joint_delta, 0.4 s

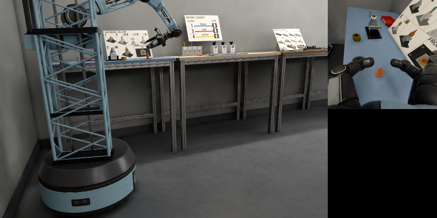R joints 66 65 22 65 26 97 -54, 597 -451 961, 16 88 -44, 98 -11 14, 40, tips 0 -33 158, 30 125 157, 0 31 160, -30 124 157. Torso joints 501. Base. Camera -1515 -365 922, 97 -10 -24, -11 -99 -4

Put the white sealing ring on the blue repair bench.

R407433502532318518373501t500500500i500500500m500500500r500500500 B500500500
